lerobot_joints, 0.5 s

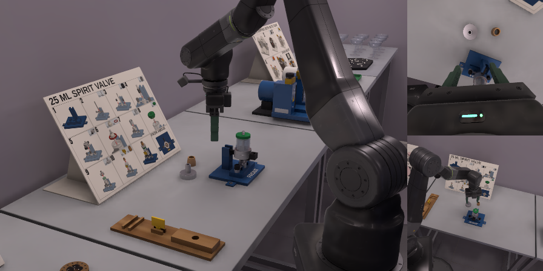R joints 49 39 81 0 60 -50, 349 -438 134, 0 0 -100, 1 -100 0, 68. Torso joints 455. Base. Camera 350 811 578, 2 -94 -34, -100 -2 0
{"j1.pos": 49.4, "j2.pos": 39.0, "j3.pos": 80.8, "j4.pos": -0.1, "j5.pos": 60.1, "j6.pos": -49.8, "grip.pos": 62, "t1.pos": 455.0, "forward.pos": 0.0, "left.pos": 0.0, "turn_left.pos": 0.0}

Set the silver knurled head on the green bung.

{"j1.pos": 44.1, "j2.pos": 45.2, "j3.pos": 76.5, "j4.pos": 0.0, "j5.pos": 58.1, "j6.pos": -65.0, "grip.pos": 62, "t1.pos": 455.0, "forward.pos": -0.2, "left.pos": 0.1, "turn_left.pos": 0.0}
